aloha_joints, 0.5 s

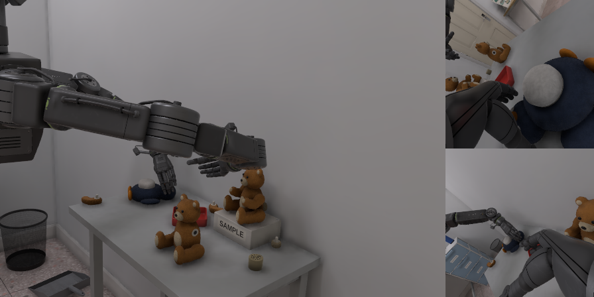R joints 84 48 -104 72 -18 67 173, 513 -155 236, -68 67 -29, 73 61 -30, 81, tips 13 -11 103, 18 87 105, 3 89 106, -11 90 102, -24 87 86. L joints 82 31 -123 56 -23 51 57, 583 178 45, 24 -8 -97, 32 95 0, 81, tips 13 15 101, 17 -94 102, 3 -95 103, -10 -95 100, -24 -93 82. Torso joints 752. Base. Camera -42 -1082 562, 55 80 -25, 83 -55 6
[1.432, 0.536, -2.153, 0.972, -0.405, 0.882, 0.994, 1.00, 0.013, 0.015, 0.101, 0.017, -0.094, 0.102, 0.003, -0.095, 0.103, -0.010, -0.095, 0.100, -0.024, -0.093, 0.082, 1.464, 0.845, -1.814, 1.253, -0.306, 1.169, 3.019, 1.00, 0.013, -0.011, 0.103, 0.018, 0.087, 0.105, 0.003, 0.089, 0.106, -0.011, 0.090, 0.102, -0.024, 0.087, 0.086, 0.752, 0.000, 0.000, 0.000]

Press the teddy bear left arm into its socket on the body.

[1.386, 0.500, -2.135, 0.893, -0.396, 0.899, 0.964, 0.81, 0.013, 0.000, 0.104, 0.017, -0.077, 0.105, 0.003, -0.078, 0.105, -0.010, -0.078, 0.102, -0.023, -0.082, 0.089, 1.464, 0.845, -1.814, 1.253, -0.306, 1.170, 3.019, 1.00, 0.013, -0.011, 0.104, 0.018, 0.089, 0.104, 0.004, 0.089, 0.106, -0.010, 0.090, 0.102, -0.024, 0.088, 0.085, 0.752, 0.000, 0.000, 0.000]
